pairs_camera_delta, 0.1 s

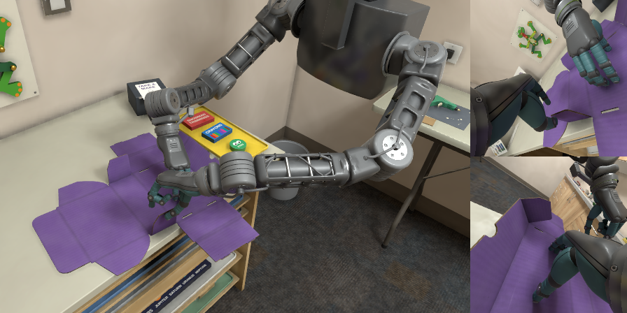R -157 73 1096, -13 81 58, 44 57 -70, 95, tips 15 -8 124, 20 101 125, 3 103 125, -13 102 122. L -172 121 922, -50 78 38, 81 58 -12, 18, tips 15 -23 124, 15 -70 125, 6 -44 74, -10 -40 66. Base. Camera 1577, 8 -79 -61

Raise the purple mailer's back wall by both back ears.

R: position x=-1 y=+8 z=+10 rotation rx=+1.5 ry=+0.2 rz=+0.3 grip=+1 thumb thumb_x=-2 thumb_y=+1 thumb_z=+0 index index_x=+0 index_y=+0 index_z=+0 middle middle_x=-2 middle_y=+3 middle_z=+1 ring ring_x=+0 ring_y=+0 ring_z=+0 | L: position x=+1 y=+2 z=+1 rotation rx=+0.0 ry=+0.0 rz=+0.0 grip=+1 thumb thumb_x=+0 thumb_y=+0 thumb_z=+0 index index_x=+0 index_y=-1 index_z=+0 middle middle_x=+0 middle_y=+0 middle_z=-1 ring ring_x=+0 ring_y=+0 ring_z=-1 | base forward=+0 left=+0 turn_left=+0.0
